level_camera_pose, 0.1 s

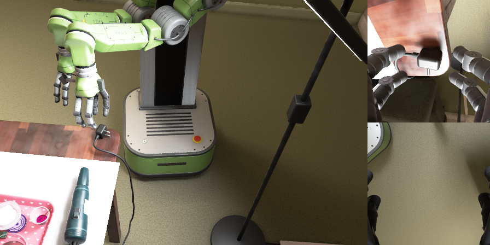R -311 989 946, 6 98 -18, -49 -13 -86, 126, tips 18 -74 147, 18 74 147, -18 74 147, -18 -74 147. L -209 908 755, 9 95 -30, 30 26 92, 55, tips 18 36 147, 18 -36 147, -18 -36 147, -18 35 147. Camera 1712, 6 77 64, 100 -7 0
R422747487506598482451487414126t500500500i500500500m500500500r500500500 L448727439509595470530526592055t500500500i500500500m500500500r500500500

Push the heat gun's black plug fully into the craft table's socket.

R422747487505598482451487414126 L448733437508595470532526591056
